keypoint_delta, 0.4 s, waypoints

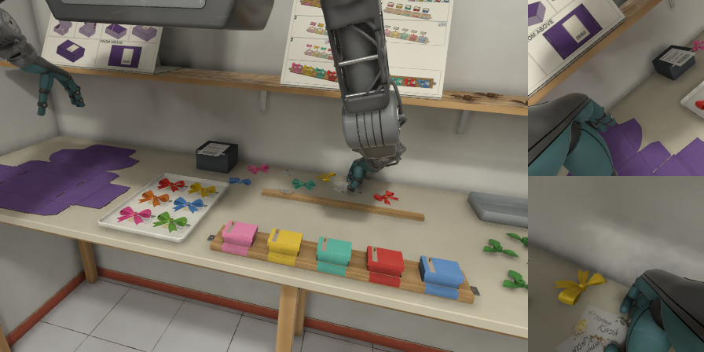R 304 479 994, -34 94 4, 17 2 99, 27, tips 17 17 106, 16 76 107, 6 43 74, -10 40 66. L -544 227 900, 1 100 1, -39 1 -92, 96, tips 15 12 123, 21 -106 124, 4 -106 125, -13 -107 122. Base. Camera 476, 2 41 91, 100 -5 0

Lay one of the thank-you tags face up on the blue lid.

R498504498501500508500500493t499505500i500495500m500500500r500500500 L499501500501499500501500500 B499500500
